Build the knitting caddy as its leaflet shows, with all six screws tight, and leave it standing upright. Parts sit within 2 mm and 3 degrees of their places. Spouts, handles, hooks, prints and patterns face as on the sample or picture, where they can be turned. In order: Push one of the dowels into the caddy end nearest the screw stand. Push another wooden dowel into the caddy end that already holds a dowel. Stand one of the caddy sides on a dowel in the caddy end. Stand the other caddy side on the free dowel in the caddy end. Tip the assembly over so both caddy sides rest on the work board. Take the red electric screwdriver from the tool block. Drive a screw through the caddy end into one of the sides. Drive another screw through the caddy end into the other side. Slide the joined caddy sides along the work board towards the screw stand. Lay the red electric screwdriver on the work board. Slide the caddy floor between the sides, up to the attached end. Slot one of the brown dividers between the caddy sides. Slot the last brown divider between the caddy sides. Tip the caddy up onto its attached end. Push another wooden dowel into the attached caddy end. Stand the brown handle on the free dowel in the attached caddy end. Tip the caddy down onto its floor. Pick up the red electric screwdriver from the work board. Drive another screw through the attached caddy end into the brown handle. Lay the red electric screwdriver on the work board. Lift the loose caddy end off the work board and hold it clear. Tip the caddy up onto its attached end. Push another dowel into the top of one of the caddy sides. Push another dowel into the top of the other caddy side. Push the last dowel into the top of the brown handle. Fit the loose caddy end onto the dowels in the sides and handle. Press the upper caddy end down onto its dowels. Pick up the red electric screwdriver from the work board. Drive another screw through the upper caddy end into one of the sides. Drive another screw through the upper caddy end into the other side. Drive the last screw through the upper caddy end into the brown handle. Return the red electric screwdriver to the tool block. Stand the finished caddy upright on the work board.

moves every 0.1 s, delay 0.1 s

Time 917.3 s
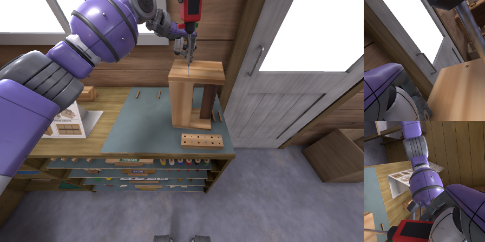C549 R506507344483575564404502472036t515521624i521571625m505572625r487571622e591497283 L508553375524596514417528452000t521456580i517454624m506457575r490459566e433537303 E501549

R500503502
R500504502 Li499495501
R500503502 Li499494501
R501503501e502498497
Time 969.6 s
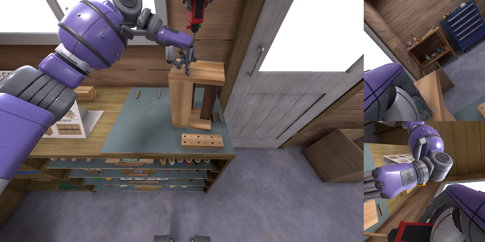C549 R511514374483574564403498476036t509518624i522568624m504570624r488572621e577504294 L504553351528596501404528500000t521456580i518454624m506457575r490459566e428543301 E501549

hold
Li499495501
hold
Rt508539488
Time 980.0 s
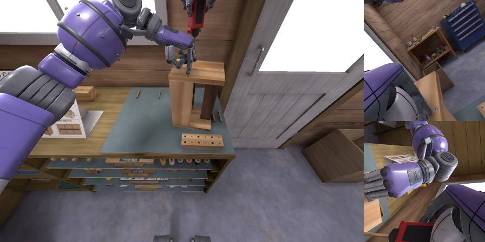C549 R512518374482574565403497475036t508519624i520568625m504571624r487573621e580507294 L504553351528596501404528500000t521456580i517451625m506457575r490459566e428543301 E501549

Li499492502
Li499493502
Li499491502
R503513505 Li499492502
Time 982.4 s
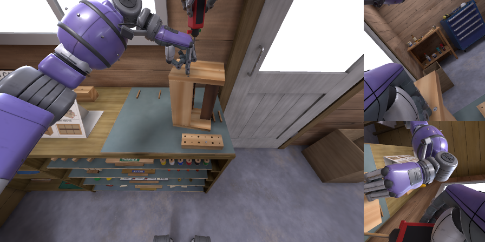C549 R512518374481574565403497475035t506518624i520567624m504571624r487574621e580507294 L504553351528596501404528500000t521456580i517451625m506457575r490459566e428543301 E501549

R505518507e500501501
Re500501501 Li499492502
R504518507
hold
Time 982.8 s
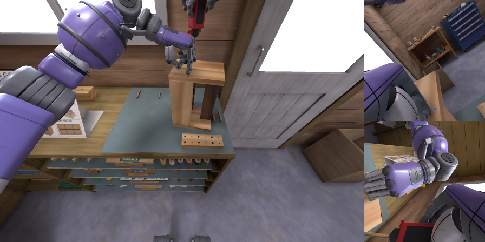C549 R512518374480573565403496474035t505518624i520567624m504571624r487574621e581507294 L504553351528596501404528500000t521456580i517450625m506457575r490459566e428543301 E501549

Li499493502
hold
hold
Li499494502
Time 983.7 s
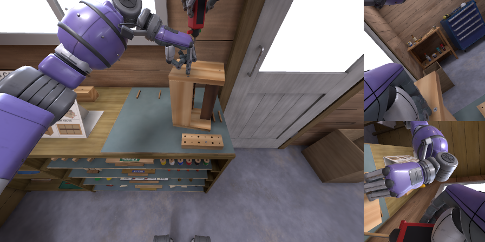C549 R512518374480573565403496474035t505518624i520567624m504571624r487574621e581507294 L504553351528596501404528500000t521456580i517451625m506457575r490459566e428543301 E501549

hold
R503516507
R503514506
R503511506
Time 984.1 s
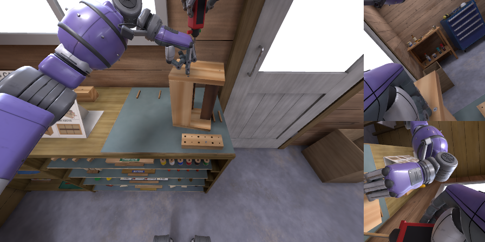C549 R512518374480574565403496474035t506518624i520567624m504571624r487574621e580507294 L504553351528596501404528500000t521456580i517452625m506457575r490459566e428543301 E501549

R502509505
R501506504
R501503503
R501501503
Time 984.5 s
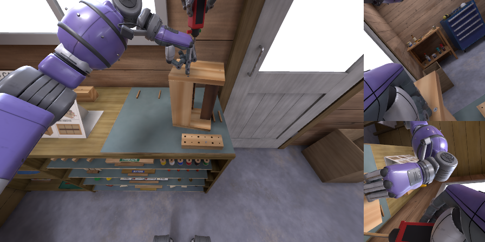C549 R512518374482575564403498476036t509519624i520568624m504571624r487573621e579506294 L504553351528596501404528500000t521456580i517453624m506457575r490459566e428543301 E501549

R501498503t508539486i500481494m500489497r501496500 L503512501
R500494502 L503508501i499493502
R500488501t504538486i500479493 L503502501
R500483500t502538487m500488496r500495499 L502494500
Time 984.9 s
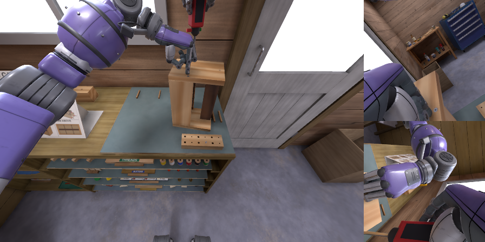C549 R512515374483575564403499476036t512520624i521570625m504571625r488573622e577504293 L504553351527596500404527500000t521456580i517451625m506457575r490459566e428542300 E501549

R500481500 L501487500
R500481499 L500484500i500502500
R499486499 L500488499i501504499
R500491501t502538487m501488496e494493499 L500493499
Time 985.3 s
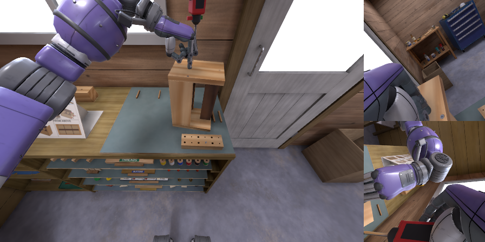C549 R512507373484575564403499477036t511520624i521570625m504571625r488573622e574501293 L505547350526596500403526500000t521456580i517450625m506457575r490459566e429539301 E501549

Re497495499 L500497500
R500500500t501538487
Li500501500
hold
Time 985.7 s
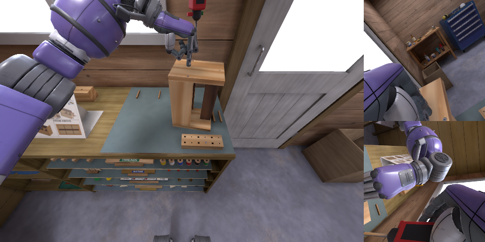C549 R512506374484575564403499477036t509519624i522569625m505571625r488573622e573499293 L505546350526597500403526500000t521456580i518452625m506457575r490459566e429538301 E501549

hold
R500500500
Rt502538487 L500502500
hold
hold
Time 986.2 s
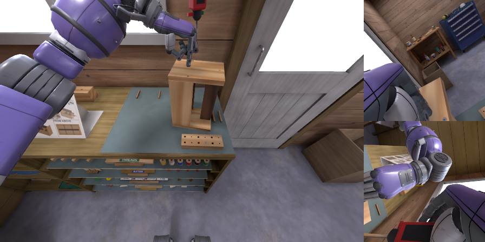C549 R512506374484575564403499477035t508519624i522569625m505571625r488574622e573499293 L505546350526597500403526500000t521456580i518452625m506457575r490459566e429538301 E501549

L500501500
hold
hold
L500489500
L500478500e503483502
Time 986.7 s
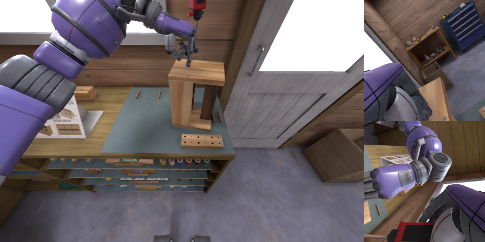C549 R512506374484575564403499477035t508519624i522569625m505571625r488574622e573499293 L505545351526597500403526500000t521456580i518452625m506457575r490459566e430537301 E501549

L501483499
L500495499
Rt502537488i499481494r501493498
hold
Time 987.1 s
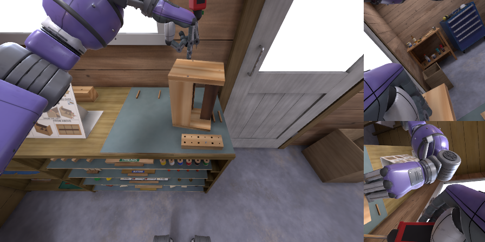C549 R512506374484575564403499477035t507519624i522568625m505571625r488574622e573499293 L505540350526597500403526500000t521456580i518452625m506457575r490459566e430534301 E501549

L500500500
hold
Rr500494499
L500499500
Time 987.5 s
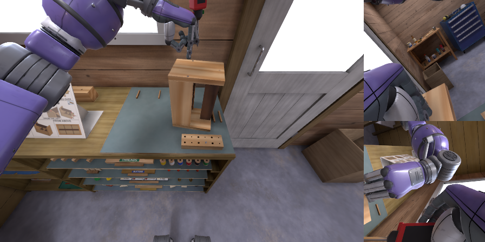C549 R512506374484575564403499477035t506519624i522568625m505571625r489575622e573499293 L505540350526597500403526500000t521456580i518452625m506457575r490459566e430534302 E501549

hold
Rt505538488
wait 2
R507500494500498500500
R515500488500495501500
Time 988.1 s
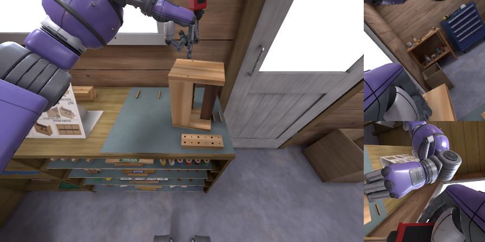C549 R512506373483575564403499476035t505519624i522568625m505571625r489575622e574500293 L505540350526597500403526500000t521456580i518452625m506457575r490459566e430533301 E501549

R528499479500492501500t506538488m500487496
R537499472499490501500
R543499467499488501500e537508482
R545500465499487500500e535507480
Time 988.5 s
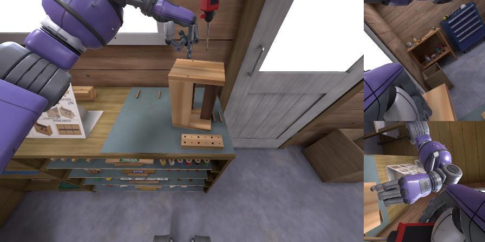C549 R524506364475575561407497465035t506519624i522568625m505571625r489575622e588503287 L505540350526597500403526500000t521456580i518452625m506457575r490459566e430534302 E501549

R546500464500487500500e533509480
R542501465500487501500e529512482
R533511467499487501500t507538488e526514483
R520521470499488500500
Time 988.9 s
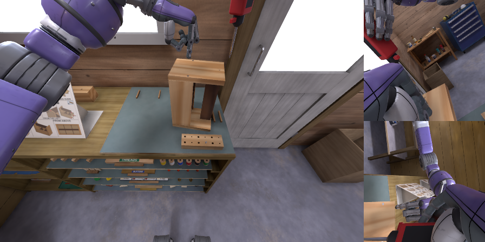C549 R542507349463575555415496448035t506519624i522568625m505571625r489575622e601508279 L505540350526596500404526500000t521456580i518452625m506457575r490459566e430533302 E501549

R504534473499489500500
R492542475499490500500 L500500500
R486547477499491500500e516523488
R485549477499491501500e514520487
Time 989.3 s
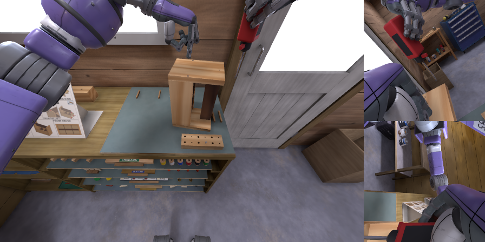C549 R543522337455575548424496435035t507519624i522568625m505571625r489574622e610518273 L505540350526597500403526500000t521456580i518452625m506457575r490459566e430533302 E501549

R485549477499491501500
R485548477499491500500
R485548477499491500500
R485548477500491501500e506518493
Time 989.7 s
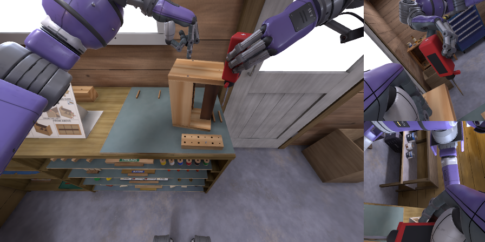C549 R536544327449575541433495426035t507519624i522568625m505571625r489574622e614527269 L505540350526597500403526500000t521456580i518452625m506457575r490459566e430533302 E501549

R486548478500491501500e504515495
R488545481499492500500e503514496
R492540486499495500500e500514500
R495531493500497500500e500511500
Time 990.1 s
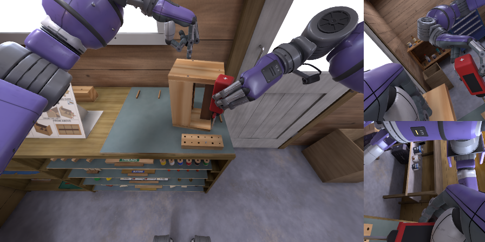C549 R530564318444575534442494418035t507519624i522568625m505571625r489574622e615534268 L505540350526597500403526500000t521456580i518452625m506457575r490459566e430534302 E501549

R498522497e500508500
R499513498e499504501
R500506499
hold
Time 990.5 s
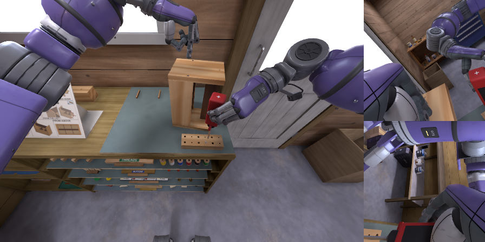C549 R529572316443575533444494417035t507519624i522568625m505571625r489574622e615536268 L505540350526597500403526500000t521456580i518452625m506457575r490459566e430533301 E501549

hold
L500500500
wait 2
R500499499
hold
R500499499
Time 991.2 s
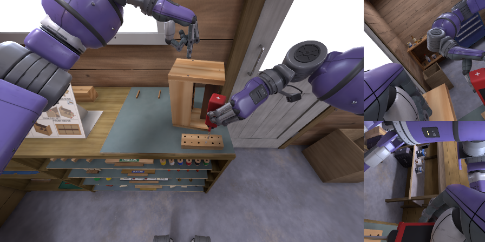C549 R529572316443575533444494417035t507519624i522568625m505571625r489574622e615536268 L505540350526597500403526500000t521456580i518452625m506457575r490459566e430533302 E501549

hold
hold
R500502500500501501500
R500504499499502502500
R500505499499502503500
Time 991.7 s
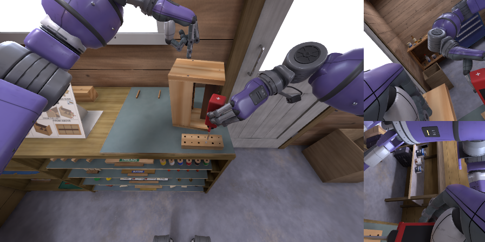C549 R529573316443575533443492418035t507519624i522568625m505571625r489574622e616536267 L505540350526597500403526500000t521456580i518452625m506457575r490459566e430533302 E501549

R500505499499502503500
hold
hold
hold
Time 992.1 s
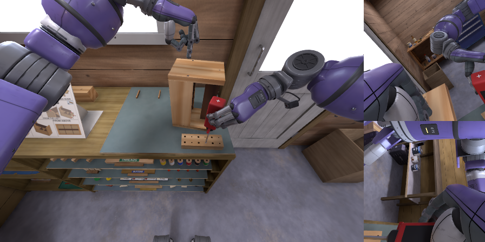C549 R529575316441574534442490419035t507519624i522568625m505571625r489574622e616537266 L505540350526597500403526500000t521456580i518452625m506457575r490459566e430533302 E501549

R501499501
hold
hold
Rt507538488i498481493m500487495r500493498
hold
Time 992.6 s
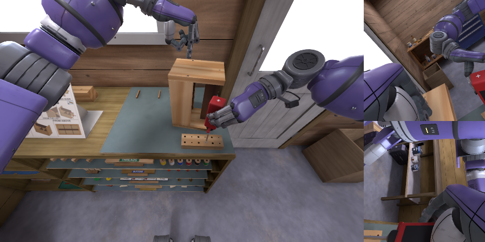C549 R529575316441574534442490419035t507519624i521568625m505571625r489574622e616537266 L505540350526597500403526500000t521456580i518452625m506457575r490459566e430533302 E501549

R501500500
hold
R501500500
R502500500
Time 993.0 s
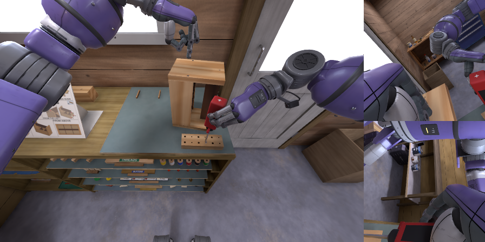C549 R529575316441574534442490419036t509519624i520568625m505571624r488573621e616537266 L505540350526597500403526500000t521456580i518452625m506457575r490459566e430533302 E501549

hold
Rt504538488r500495499
hold
hold
R498499499502497497500
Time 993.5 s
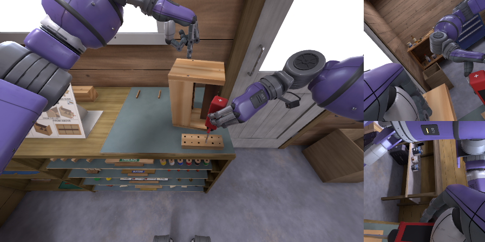C549 R530575316441574534442490419036t508519624i520568625m505571624r488573621e616537266 L505540350526597500403526500000t521456580i518452625m506457575r490459566e430533302 E501549

R497498499503495495500
R497498499502496497500
R499499500501498499500
Rt503538488
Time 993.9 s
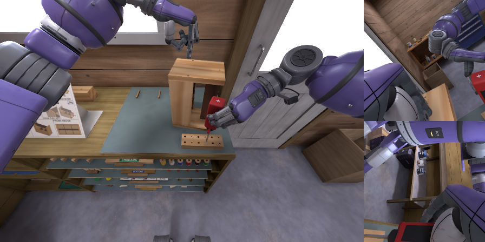C549 R529575316443575533446495416036t508519624i520568625m505571624r488573621e615537268 L505540350526597500403526500000t521456580i518452625m506457575r490459566e430533302 E501549

hold
hold
R500500499
R500501499
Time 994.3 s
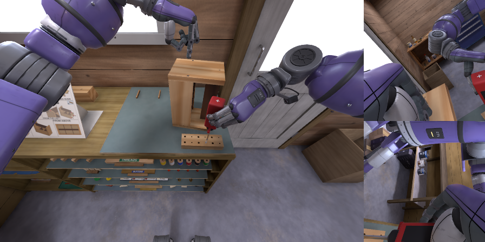C549 R529575316443575533446495416035t507518624i520568624m505571624r488573621e615537268 L505540350526597500403526500000t521456580i518452625m506457575r490459566e430533302 E501549

R500503499
R500504500
R500505500
R500505500
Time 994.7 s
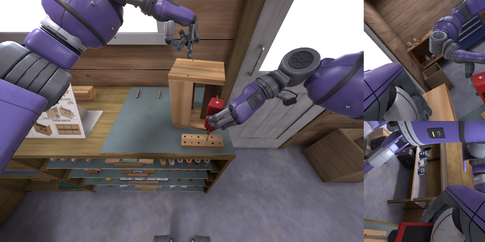C549 R529576316443575533446495416035t506519624i520568624m505571624r488574621e615537268 L505540350526597500403526500000t521456580i518452625m506457575r490459566e430533302 E501549

hold
hold
R501499500
R501494500
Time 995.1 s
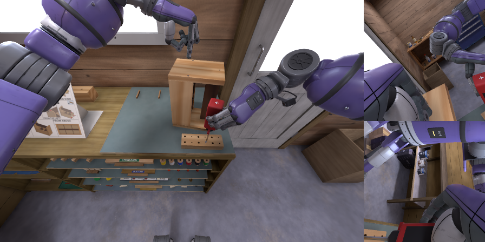C549 R529576316443575533446495416035t505518624i520567624m505571624r488574621e615537268 L505540350526597500403526500000t521456580i518452625m506457575r490459566e430533302 E501549

R500486501
R499480500
R500479500e501490499
R500481499
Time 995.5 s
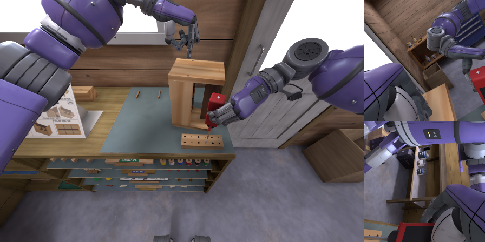C549 R529570316443575533446495416035t506518624i520567624m505570624r488574621e615535268 L505540350526597500403526500000t521456580i518452625m506457575r490459566e430533302 E501549

R500486500
R500491500
R500495500
hold
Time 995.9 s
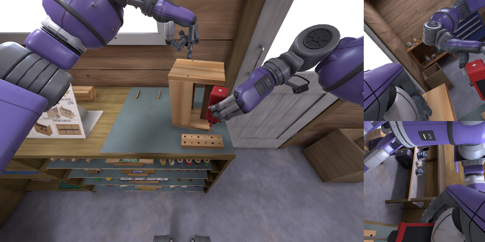C549 R529566316443575533446495416035t506518624i520567624m505570624r488574621e615534268 L505540350526597500403526500000t521456580i518452625m506457575r490459566e430533302 E501549

Rt507538488i500482494r500495499
hold
hold
R500501500
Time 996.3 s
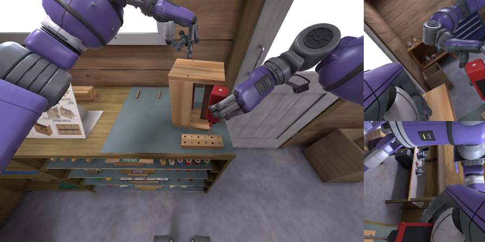C549 R529566316443575533446495416035t507518624i521567624m505570624r488574621e615534268 L505540350526597500403526500000t521456580i518452625m506457575r490459566e430533302 E501549

R501504500500501501500
R501507500
R501510500499502501500
R500511501499502501500
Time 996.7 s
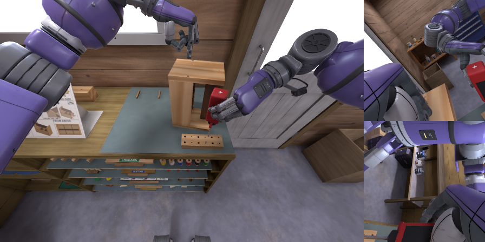C549 R529569316443575533444494417035t507518624i521567624m505570624r488574621e615535267 L505540350526597500403526500000t521456580i518452625m506457575r490459566e430533302 E501549

R501512500499502501500
R501512500499502501500
R501511500499502501500
R501509500499501501500
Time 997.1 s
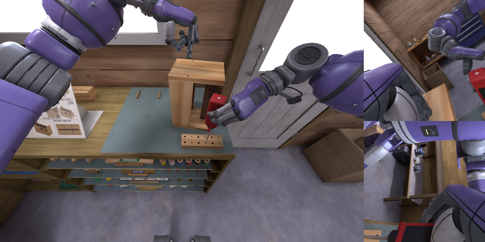C549 R529574316443575534442492419035t507518624i521567624m505570624r488574621e616537267 L505540350526597500403526500000t521456580i518452625m506457575r490459566e430533302 E501549

R500505500
hold
R500500500
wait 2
R500499501
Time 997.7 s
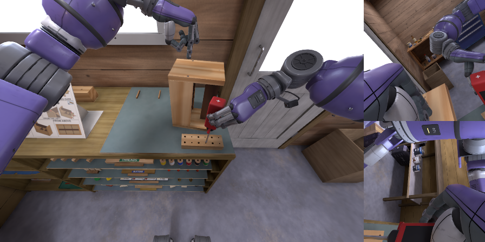C549 R529576316442575533442491419035t507518624i521567624m505570624r488574621e616538267 L505540350526597500403526500000t521456580i518452625m506457575r490459566e430533302 E501549

R500498502
hold
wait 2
R500500500
R500501500
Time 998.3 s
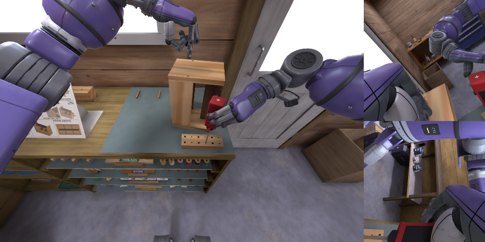C549 R529575317442575533442491419035t507518624i521567624m505570624r488574621e615538267 L505540350526597500403526500000t521456580i518452625m506457575r490459566e430533302 E501549

R500503499
R500504499
R501505500e501498499
R501505500
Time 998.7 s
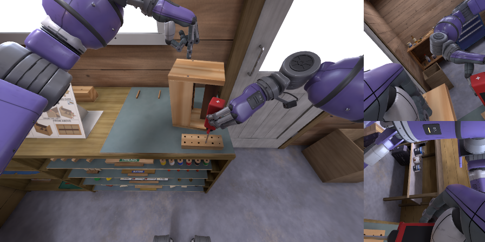C549 R529577317442574533442491419035t506518624i521567624m505570624r488574621e615538267 L505540350526597500403526500000t521456580i518452625m506457575r490459566e430533302 E501549

hold
R500504500
R500500501
R500494500
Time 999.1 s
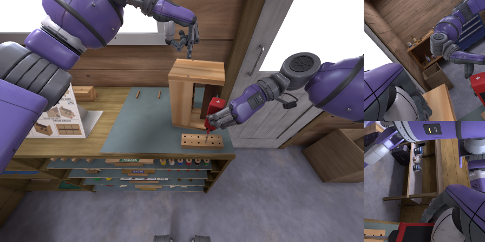C549 R529577317442574533442491419035t506518624i521567624m505570624r488574621e616538267 L505540350526597500403526500000t521456580i518452625m506457575r490459566e430533302 E501549

R500485500
R500479500
R500480500
R500482499
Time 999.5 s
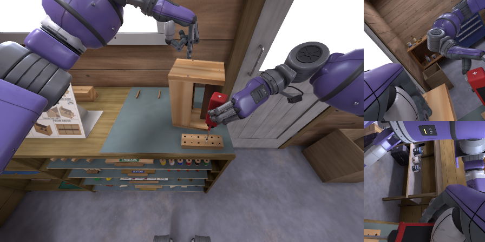C549 R529570317442575533442491419035t507518624i521567624m505570624r488574621e616536267 L505540350526597500403526500000t521456580i518452625m506457575r490459566e430533302 E501549

R500486500
R500490500
hold
hold
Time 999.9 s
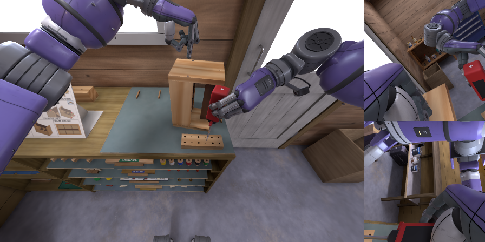C549 R529566317442575533442491419035t507518624i521567624m505570624r488574621e616535267 L505540350526597500403526500000t521456580i518452625m506457575r490459566e430533302 E501549

hold
R500492502500501501500 L500500501500498500500
R501484504500503501500 L499500501500494500500
R501471507500505500500e500487500 L498500502500490500500
R501461509500506500500e498483503 L497500503500486500500
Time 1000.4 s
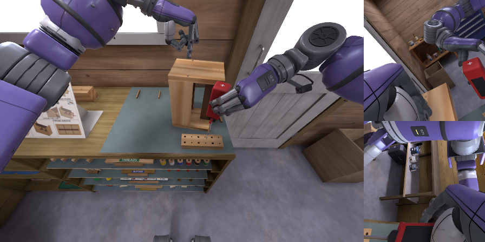C549 R529561318443574535440491421035t507518624i521567624m505570624r488574621e615532267 L504540351526597501404526494000t521456580i518452625m506457575r490459566e428534301 E501549

R501453511501507500500e497483504 L497500504500483500500
R501451512500508500500e497482503 L497500504500483500500
R502447512500509500500 L497499504500482500500
R502449512500508500500 L497500505500482500500
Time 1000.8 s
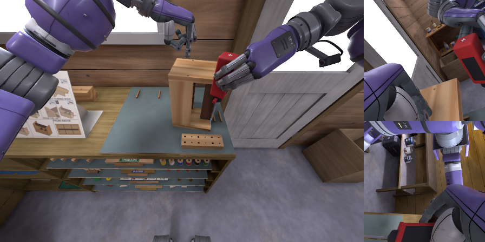C549 R530541323447574541431491428035t507518624i521567624m505570624r488574621e614524269 L503540353525597508408526471000t521456580i518452625m506457575r490459566e422534298 E501549

R501450512501508500500 L497500505500482500500
R501448513501508500500e489476508 L497499505500482500500
R501449513500508500500e488474507 L497500504500482500500
R501451513500508500500e487474506 L497500504500482499500
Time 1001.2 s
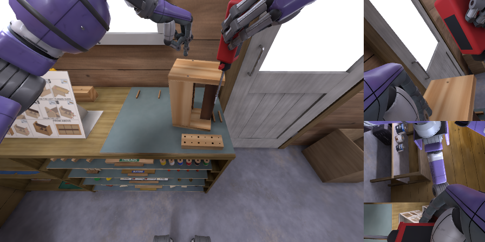C549 R531519329453575547423492436035t507518624i521567624m505570624r488574621e609515273 L502540355522597514419526447000t521456580i518452625m506457575r490459566e418532297 E501549

R502453513501509500500 L498500505500482500500
R502458515501510500500 L498499505501482500500
R502468519501512500500 L498500504500482500500
R502480522501514500500 L497500505500482500500e501491500
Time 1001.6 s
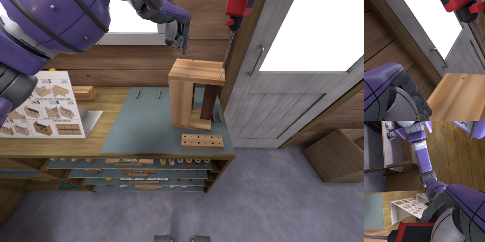C549 R532501335460575553415492448035t507518624i521567624m505570624r488574621e603505276 L501540358517597519436526428000t521456580i518452625m506457575r490459566e417530296 E501549

R502490525501516500500 L497500505500482500500
R503497526500517500500 L498500505500482500500
R503502525500516500500 L498500505500482500500
R502505523501515500500e498495499 L498500505500482500500
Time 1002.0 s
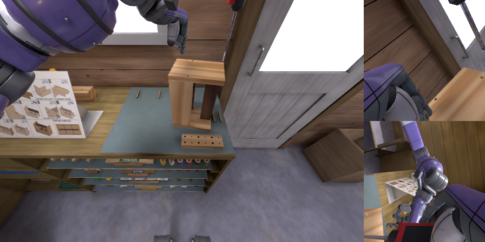C549 R533497347474575561405492469035t507518624i521567624m505570624r488574621e600502277 L499540360512597523458526413000t521456580i518452625m506457575r490459566e420527297 E501549

R501509516501511500500 L498500505500482500500
R501513509501506500500 L498500504500482501500
R501513504 L498501504500482501500
R501510501 L498504505500484500500
